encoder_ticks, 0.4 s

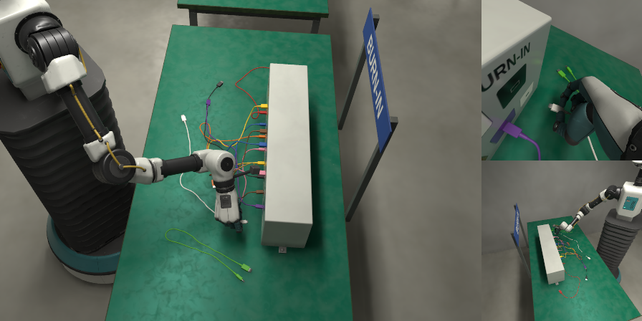R joints -11 44 76 8 -82 138, 247 -661 40, 20 -19 -96, -68 -73 0, 2, tips 18 34 106, 21 56 109, 7 45 62, -10 43 55, -22 42 50. Torso joints 439. Base. Camera -206 -1154 1344, 38 43 -82, 77 -63 3
1924,2554,2915,2134,1116,3623,2,18,34,106,21,56,109,7,45,62,-10,43,55,-22,42,50,439,0,0,2048

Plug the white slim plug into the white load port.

1966,2534,2858,2087,1158,3643,0,18,38,102,21,46,102,7,45,62,-10,43,56,-22,42,50,439,0,0,2048
